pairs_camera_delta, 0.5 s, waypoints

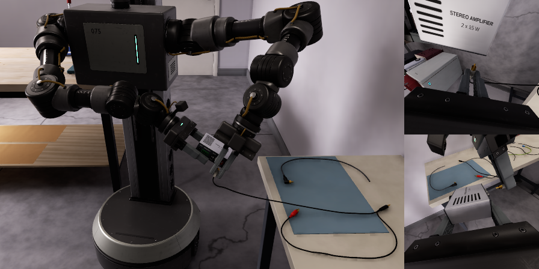R 16 52 912, 80 60 0, -30 40 -86, 70. L 38 94 815, -52 84 18, 85 53 -5, 10. Camera 600, 1 -87 -49

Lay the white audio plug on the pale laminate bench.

R: position x=+0 y=-1 z=+0 rotation rx=-0.1 ry=+0.1 rz=-0.1 grip=-10 | L: position x=+59 y=-69 z=+15 rotation rx=-3.0 ry=+9.6 rz=-2.6 grip=-10
